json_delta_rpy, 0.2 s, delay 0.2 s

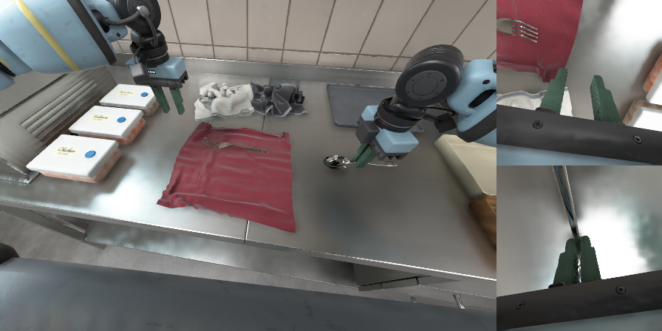R 501 -237 49, 1 1 -100, -99 -13 -1, 6. L 591 247 103, 0 -1 -100, 7 100 -1, 31. Base. Head 6 53. Camera 198 7 394, 60 6 -79, 10 -100 0

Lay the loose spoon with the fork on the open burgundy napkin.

{"right": {"position": {"x": 4.3, "y": 18.9, "z": 5.1}, "rotation": {"roll": 0.0, "pitch": 0.1, "yaw": -1.4}, "grip": 0.00}}
